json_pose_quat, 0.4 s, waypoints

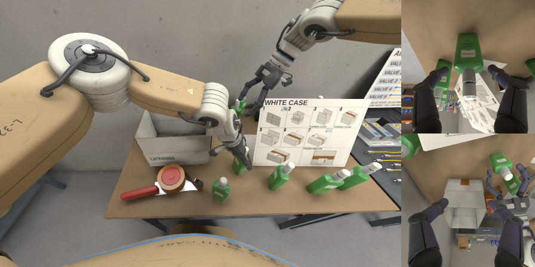R 507 -126 270, -5 41 -91, -99 -12 0, 78, tips 0 -47 146, 0 47 147. L 386 -136 120, 17 -43 -88, 93 37 0, 77, tips 0 47 146, 0 -46 147. Base. Head 4 48. Camera 98 4 563, 66 5 -75, 7 -100 0
{"right": {"position": [0.507, -0.126, 0.270], "rotation": [0.138, -0.732, 0.649, 0.158], "gripper": 0.078, "thumb": [0.000, -0.047, 0.146], "index": [0.000, 0.047, 0.147]}, "left": {"position": [0.386, -0.136, 0.120], "rotation": [0.200, 0.546, 0.802, -0.135], "gripper": 0.077, "thumb": [0.000, 0.047, 0.146], "index": [0.000, -0.046, 0.147]}, "base": [0.000, 0.000, 0.000], "head": [0.070, 0.839]}

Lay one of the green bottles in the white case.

{"right": {"rotation": [0.137, -0.733, 0.648, 0.155], "index": [0.000, 0.047, 0.146]}, "left": {"position": [0.389, -0.141, 0.102], "rotation": [0.202, 0.545, 0.802, -0.135], "gripper": 0.078, "thumb": [0.000, 0.048, 0.146], "index": [0.000, -0.047, 0.147]}, "base": [0.000, 0.000, 0.001]}
